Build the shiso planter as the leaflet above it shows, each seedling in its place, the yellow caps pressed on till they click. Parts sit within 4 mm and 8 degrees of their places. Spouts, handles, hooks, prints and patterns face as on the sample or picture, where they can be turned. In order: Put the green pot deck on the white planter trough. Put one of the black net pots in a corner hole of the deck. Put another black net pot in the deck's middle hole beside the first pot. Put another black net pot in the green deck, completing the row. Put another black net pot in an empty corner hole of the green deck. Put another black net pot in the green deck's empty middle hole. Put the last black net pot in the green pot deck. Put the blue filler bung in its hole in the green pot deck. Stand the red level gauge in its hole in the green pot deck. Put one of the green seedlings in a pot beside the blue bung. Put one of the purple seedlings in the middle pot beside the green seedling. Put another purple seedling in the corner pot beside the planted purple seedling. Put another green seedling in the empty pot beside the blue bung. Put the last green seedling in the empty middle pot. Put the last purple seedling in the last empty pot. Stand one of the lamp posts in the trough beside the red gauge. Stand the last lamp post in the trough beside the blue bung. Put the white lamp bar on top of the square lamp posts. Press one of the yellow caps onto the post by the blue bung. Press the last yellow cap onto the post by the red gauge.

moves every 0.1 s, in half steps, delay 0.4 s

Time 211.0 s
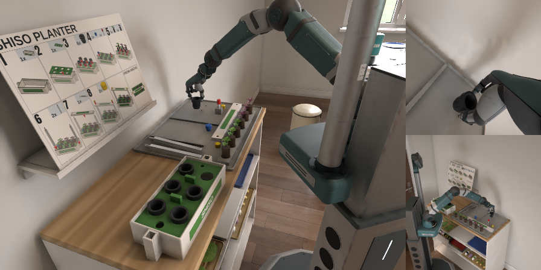C531 R485623543509598515416500554026t515518624i515574625m506544563e559524468

R503486391498484499500
R503486391500484500500
R503486391498482499500
R505486389498482499500
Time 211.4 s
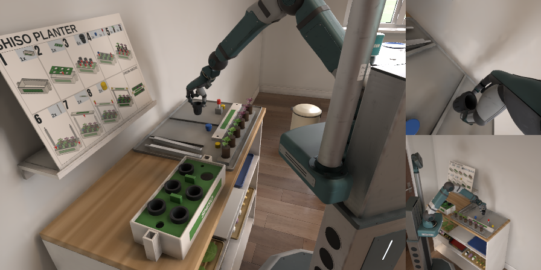C531 R488619516508598516411500545027t515518624i515574625m506544563e564510453

R505488389498482499500
R503488389498480499500
R503488389498480499500
R503486389498478499500
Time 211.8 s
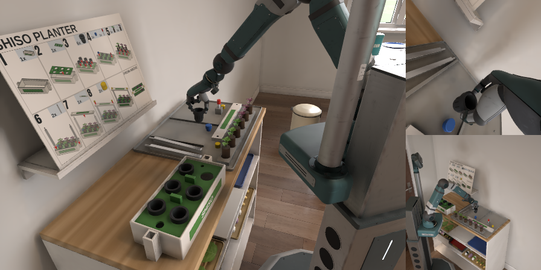C531 R489616493506598517406500533027t515518624i515574625m506544563e570502442

R503488389498478499500
R502490386498476499500
R502490386498474499500
R502490386498474499500
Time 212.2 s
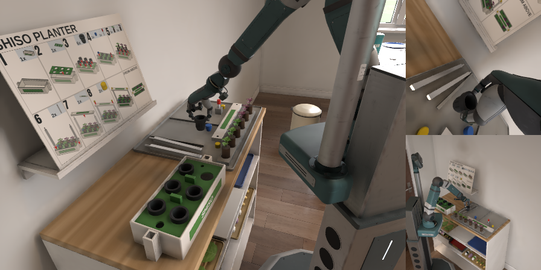C531 R492613470503598517402500519027t515518624i515574625m506544563e576498433

R504490387498474499500
R505492385498472499500
R504494387498474499500
R504498393498474499500
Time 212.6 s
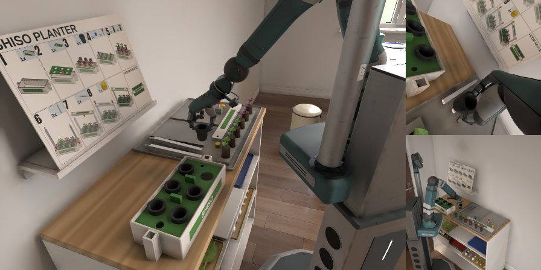C531 R493611450501598518400500503027t515518624i515574625m506544563e581495427

R502500403498476499500
R502502416498480499500
R501508430498484499500
R502512446499488502500
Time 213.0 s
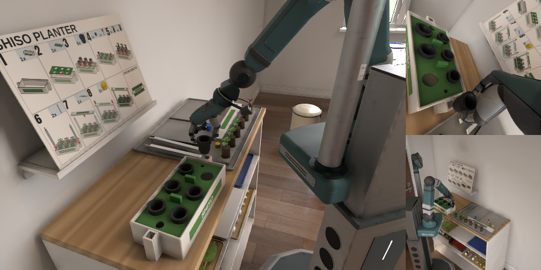C531 R495610427497598518401500484027t515518624i515574625m506544563e586494422

R502514465499492502500
R500512481
R499510491
hold
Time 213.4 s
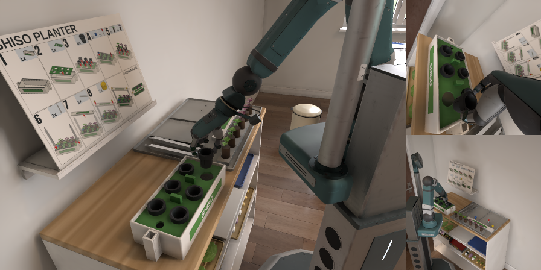C531 R496611409495598517405500468027t515518624i515574625m506544563e585494418

R501502498500500500500
hold
hold
hold
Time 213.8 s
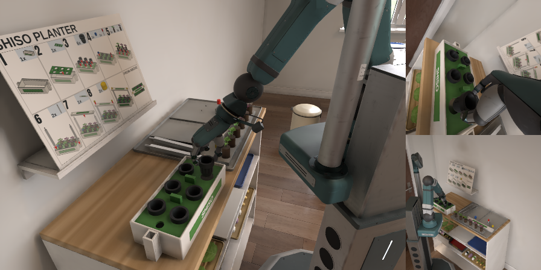C531 R496613405494598516406500465027t515518624i515574625m506544563e583495418

R500506500
R501516503
R501528503
R500534500
R500532500
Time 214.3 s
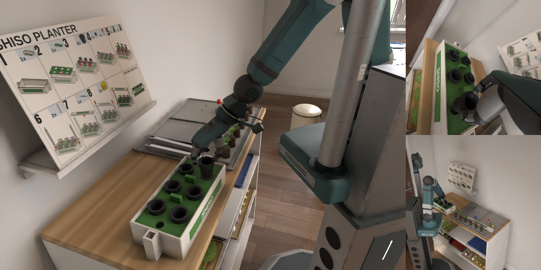C531 R496614405494598516406500465027t515518624i515574625m506544563e582495417

R500526500
R500518500
R501512498
hold
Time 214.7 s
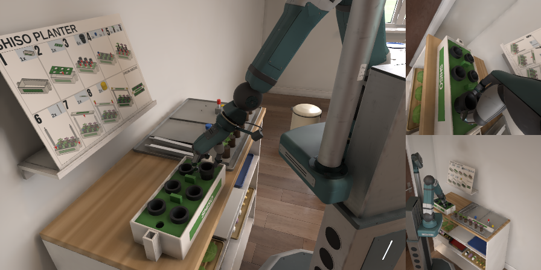C531 R496620405494598516406500465027t515518624i515574625m506544563e578496417

R500502500
hold
hold
Rt500508499i501492499
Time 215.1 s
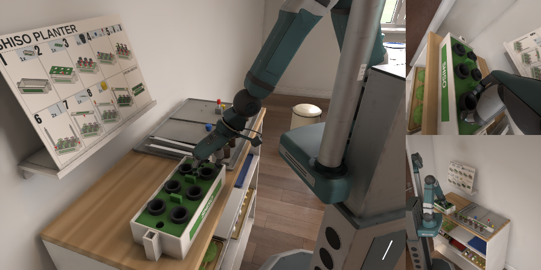C531 R496623405494598516406500465027t515518624i515574625m506544563e574498416

Rt500503500i500497500
Rt500499500i500501500
Rt500497500i500503500
Rt500496500i500504500
hold
Rt500499500m500499502
Rm500499506
hold
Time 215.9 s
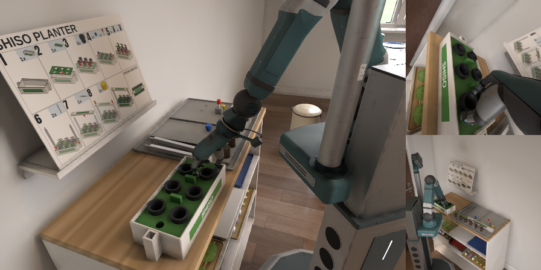C531 R496623405494598516406500465030t515516624i515577626m506544563e574498416

Rm500500504
hold
Rm500500501
hold
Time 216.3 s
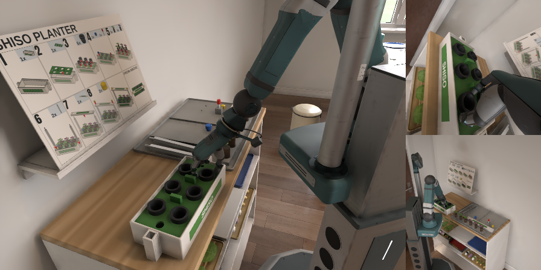C531 R496623405494598516406500465033t515513624i515579626m506543565e574498416

R500498500
R502490501
R502480501t500505500i500496500m500500505
R502470507498504499500t501504500i501496500m500500504
R500464517498508499500t500504500i500496500m500500504
R501472532494516500500t500503500i500496500m500500501
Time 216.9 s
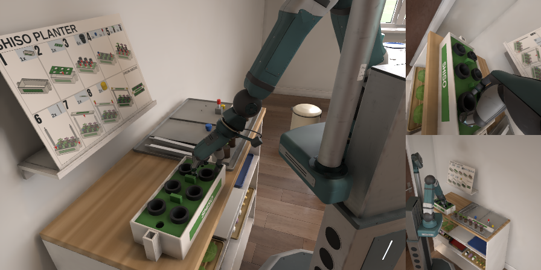C531 R496623405494598516406500465033t515514624i515579626m506543569e574498416

R502484547491524501500t500502500i500499500
R502494560489530502500t500501500
R504500567489532502500
R503502569488534504500
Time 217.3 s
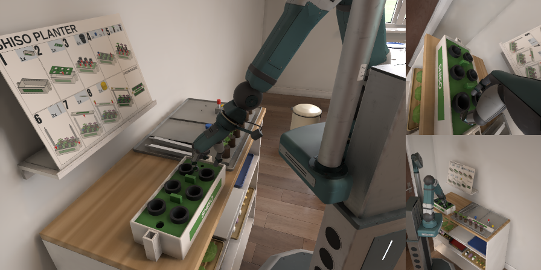C531 R496617407494599515405500468027t515517624i515576626m506543574e579496417

R503504569488534504500
R505508570488534504500
R505508570488534504500
R506510572488534504500
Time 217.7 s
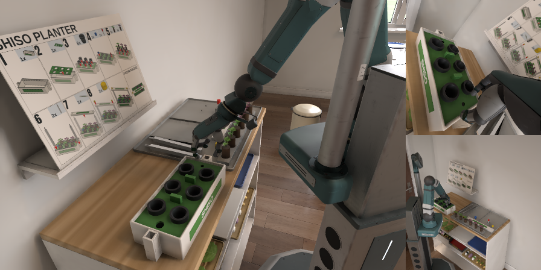C531 R497616418496600508401497489025t515519624i515575626m506543574e582495420

R506510572490534505500
R506510572489532507500
R506512572489532507500
R506512572489534507500
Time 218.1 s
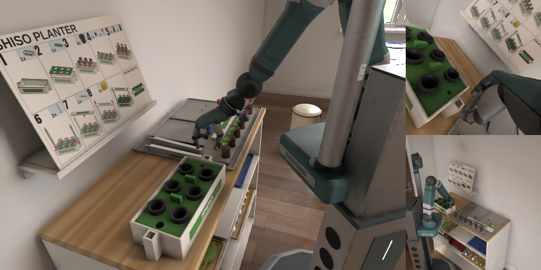C531 R497617432494600500401494515025t515519624i515575626m506543574e581495424

R506512572489534507500
R508514573489532507500
R508514573488532509500
R507514575488534509500
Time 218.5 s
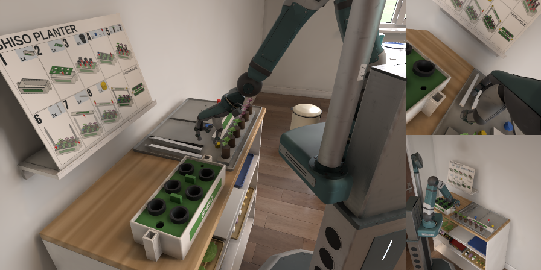C531 R497620448488599492410493543025t515519624i515575626m506543574e577497429

R509512575490534509500
R509514575490532511500
R509516575490532511500
R509514577490532511500
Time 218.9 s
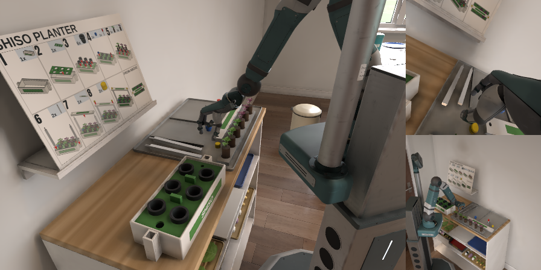C531 R498622462480597487424493565025t515519624i515575626m506543574e574499436

R509514577490532511500
R510514574490530511500
R510514567490528509500
R508512560492524510500
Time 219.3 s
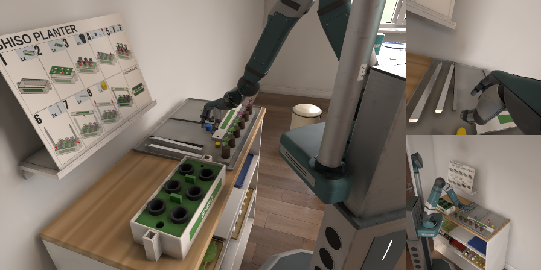C531 R498626478469594484443495582025t515519624i515575626m506543574e570503443

R507510551495520509500
R507508541495516507500
R506504532496512505500
R505504523499508504500
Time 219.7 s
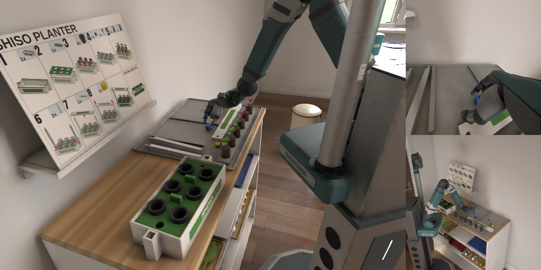C531 R499628493458590485463498593025t515519624i515575626m506543574e568506450

R504502514499504502500
R502500507
R501500503
hold
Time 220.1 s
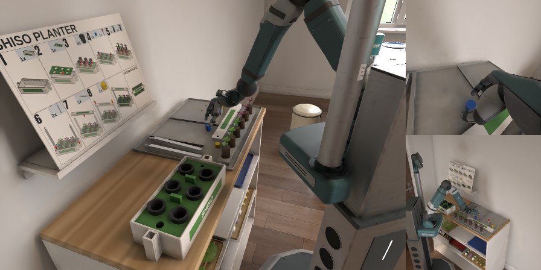C531 R499630500453587486472500596025t515519624i515575626m506543574e567508453

hold
hold
R500508500
R502516501
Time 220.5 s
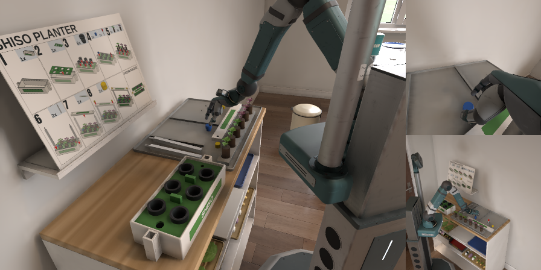C531 R500630502452587487474500597025t515519624i515575626m506543574e567509454

R502524501
R500526500t500505500i500495500
R500520500i500494499
R503514499t500504500i500496500
Rt501506499i501493499m500500499
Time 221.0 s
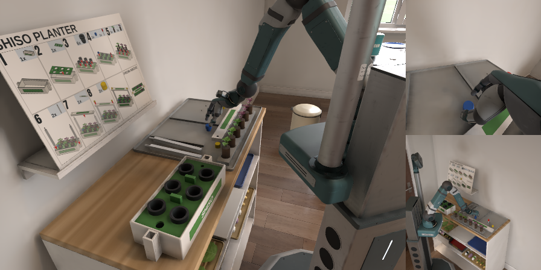C531 R500632502452587487474500597025t515519624i515575626m506543574e566510455

Rt500499500i499500500m500501500
R500500500t500499500i500501500
Rt500503500i500496500m500500501
Rt500504500i500496500
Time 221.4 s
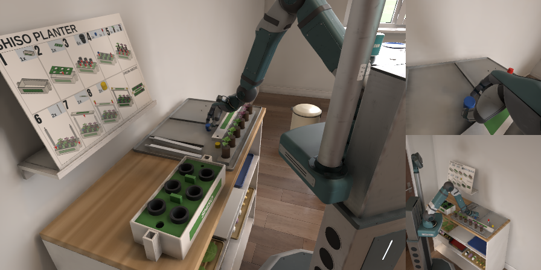C531 R500636502452587487474500597018t515523624i515570625m506543574e563512457

Rt500504500i500495500
Ri500497499
Rt500510497i501489497m500500498
Rt501518495i502482494m500500497
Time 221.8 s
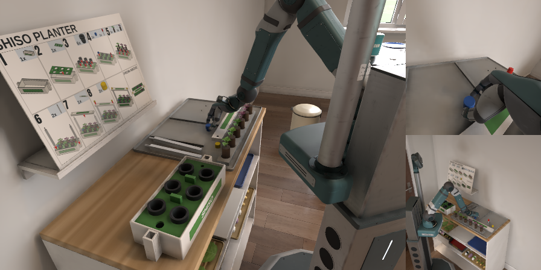C531 R500636502452587487474500597017t515524624i515568625m506544574e563513458

Rt502520494i503481494m500500497
Rt502520494i503480493m500500497
Rm500500497
Rm500500497
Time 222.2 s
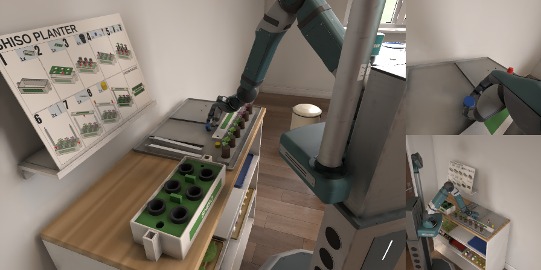C531 R500636502452587487474500597013t515526624i515565625m506543574e563513458

Rm500500497
R500494500
R499484497m500500497
R497472484499498502500
R491460465499494502500m500500497
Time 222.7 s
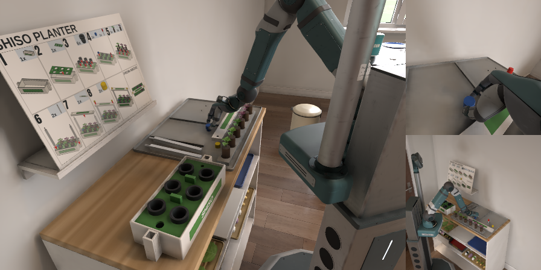C531 R500636502452587487474500597011t515527624i515564625m507544569e563513458

R485454442500488500500
R478456418500482500500
R473462403500478500500m500501499
R471470396500478500500
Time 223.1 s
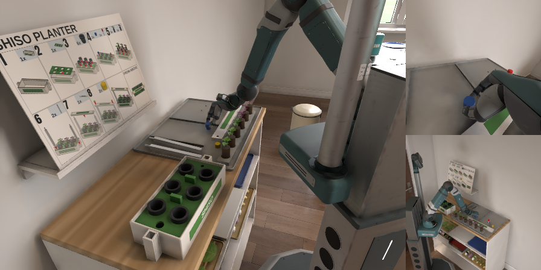C531 R500633501452587487474500596011t515527624i515564625m507544566e565510455

R472474394500476500500
R470476394500476500500
R468478391498474499500
R468482391498474499500
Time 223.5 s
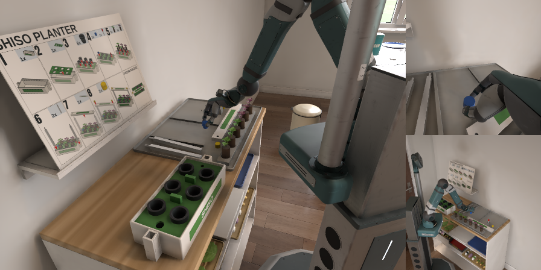C531 R496624485454587481462500593011t515527624i515564625m507544564e570503445

R469482389499474502500
R469482389499474502500
R470484387498474499500
R469486389498474499500
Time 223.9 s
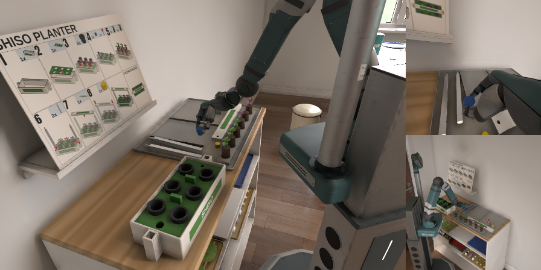C531 R491619462458587474446500584012t515527624i515564625m507545563e572500435

R467488389500474500500
R468488387500474500500
R470488386500474500500
R470488386499474502500
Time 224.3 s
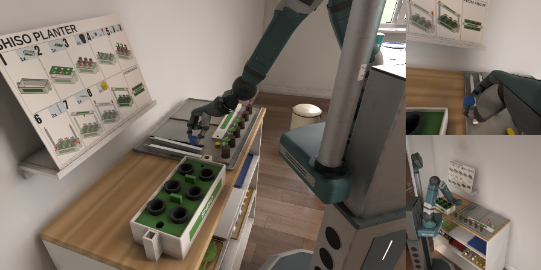C531 R485615440464587466431500573012t515527624i515564625m507545563e574498428

R470490387497476501500
R470492387498476499500
R470496387500476500500
R470498387499478502500
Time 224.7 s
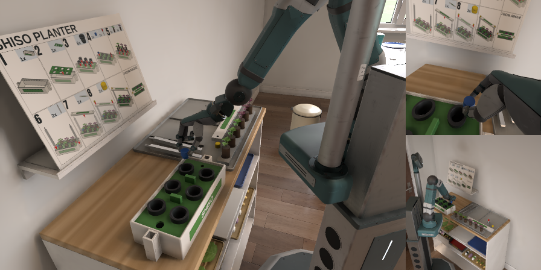C531 R480613416471587460418500558012t515527624i515564625m507545563e573498422

R471502390497480501500
R473504395498482499500
R478510407500484500500
R481516421500486500500
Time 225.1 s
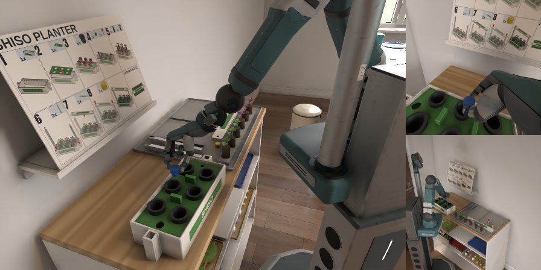C531 R474611390480587455409500540012t515527624i515564625m507545563e568501413

R485522440500490500500
R491528459499494502500
R496526475499496502500
R498518489
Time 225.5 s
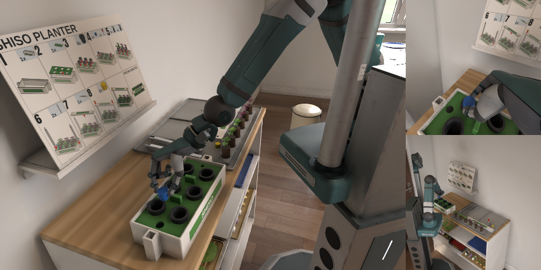C531 R469612371486587452404500529012t515527624i515564625m507545563e563504408

R499510496
hold
R502502501
hold
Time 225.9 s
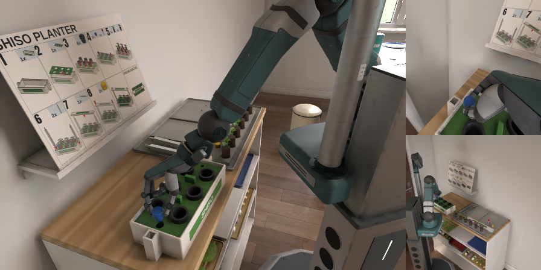C531 R467617362488587452403500524012t515527624i515564625m507545563e558508403

hold
hold
R502508501
R502518501
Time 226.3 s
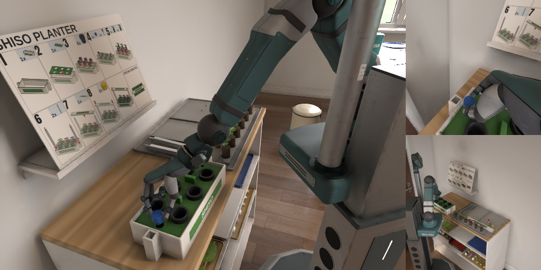C531 R467619361488587452403500524012t515527624i515564625m507545563e557509403

R500524500
R501524498
R503522499
R500520500
R501514498
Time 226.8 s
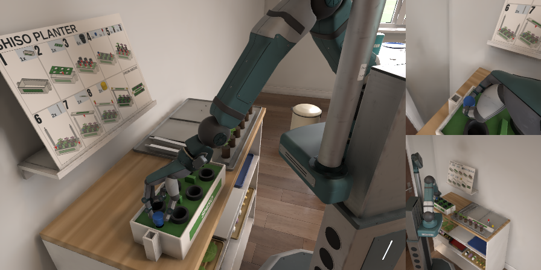C531 R467622362488587452403500524012t515527624i515564625m507545563e555510402

hold
R502508501t500521494i503481494m500501499
hold
R500500500500500500500
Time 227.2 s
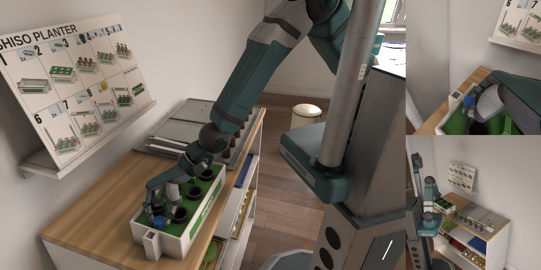C531 R467624361488587451403500524012t516527624i515564625m507545563e554511402

hold
hold
hold
R500500500
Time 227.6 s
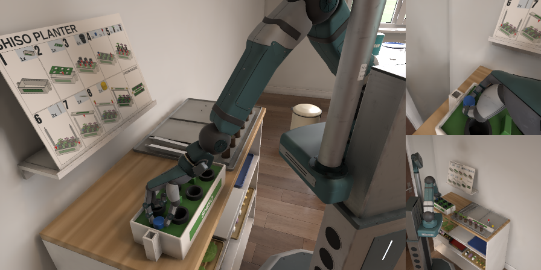C531 R467624361488586451403499524012t516528624i515565625m507545562e554512402

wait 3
Rt500519494
Rt500509498i502491498
Rt500499500i500501500
Rt500498500i500502500
Rt500496500i500504500
hold
hold
Rm500499503
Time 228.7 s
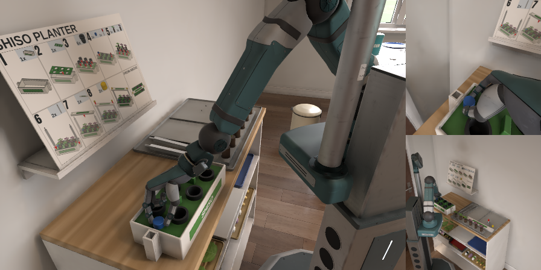C531 R467624361488586451403499524014t515527624i515566625m507545562e554511402

Rm500499504
Rm500499506
Rm500500506
Rm499500506
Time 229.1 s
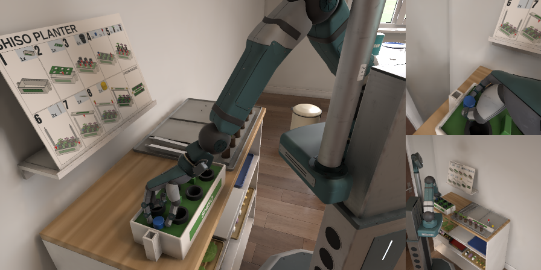C531 R467624361488586451403499523019t515524624i515570625m507545563e554511402

Rm499499505
hold
R502498501m500500502
R502494501
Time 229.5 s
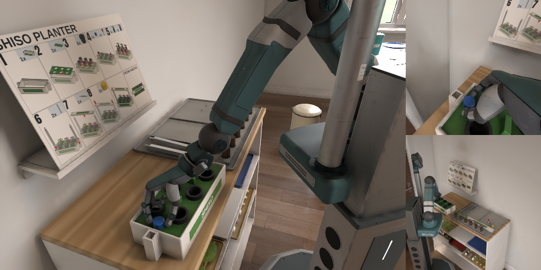C531 R467624361488586451403499523019t515523624i515570625m507544569e554511402

R502484501
R500474500501500498500
R500474500
R500482500
